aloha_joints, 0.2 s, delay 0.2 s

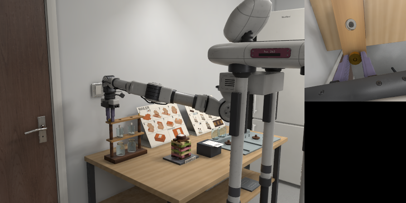R joints -37 102 98 42 76 93 -100, 905 188 1042, 1 0 -100, -100 -8 -1, 27. Torso joints 682. Base. Camera -400 1156 1419, 69 -70 -17, -71 -70 -1
[-0.645, 1.781, 1.704, 0.737, 1.331, 1.631, -1.739, 0.24, 0.682, 0.000, 0.000, 0.000]

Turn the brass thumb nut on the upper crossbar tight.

[-0.648, 1.767, 1.667, 0.740, 1.363, 1.646, -0.830, 0.00, 0.682, 0.000, 0.000, 0.000]
